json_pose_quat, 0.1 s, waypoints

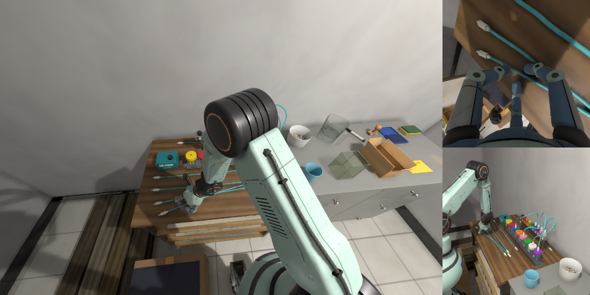R 329 348 825, 2 55 -83, 7 -83 -55, 31, tips 0 -21 147, 20 12 148, -21 13 148. Base. Head -6 50. Camera 47 202 1552, 64 -7 -77, -11 -99 0
{"arm": {"position": [0.329, 0.348, 0.825], "rotation": [0.288, -0.957, -0.033, -0.020], "gripper": 0.031, "thumb": [0.000, -0.021, 0.147], "index": [0.020, 0.012, 0.148], "middle": [-0.021, 0.013, 0.148]}, "base": [0.000, 0.000, 0.000], "head": [-0.105, 0.872]}

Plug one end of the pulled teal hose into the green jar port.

{"arm": {"position": [0.328, 0.345, 0.849], "rotation": [0.290, -0.956, -0.033, -0.021], "gripper": 0.030, "index": [0.018, 0.010, 0.147], "middle": [-0.021, 0.012, 0.148]}, "head": [-0.117, 0.871]}
